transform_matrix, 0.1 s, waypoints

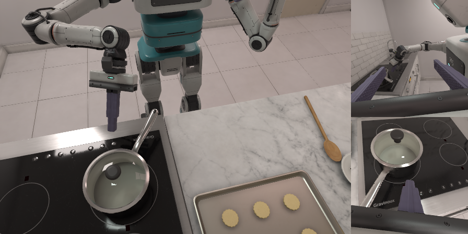R 580 -308 132, 60 -24 -77, -38 -93 0, 0. L 278 130 363, 22 -97 -7, -98 -22 -3, 128. Camera 982 -211 699, -57 14 -81, 23 97 1
right matrix: 0.709 -0.377 0.596 0.580 -0.289 -0.926 -0.242 -0.308 0.643 0.000 -0.766 0.132; gripper: 0.000
left matrix: -0.012 -0.975 0.221 0.278 -0.074 -0.219 -0.973 0.130 0.997 -0.028 -0.070 0.363; gripper: 0.128

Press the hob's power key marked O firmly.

right matrix: 0.750 -0.234 0.618 0.574 -0.177 -0.972 -0.153 -0.326 0.637 0.006 -0.771 0.075
left matrix: -0.012 -0.975 0.221 0.278 -0.074 -0.220 -0.973 0.131 0.997 -0.028 -0.070 0.363
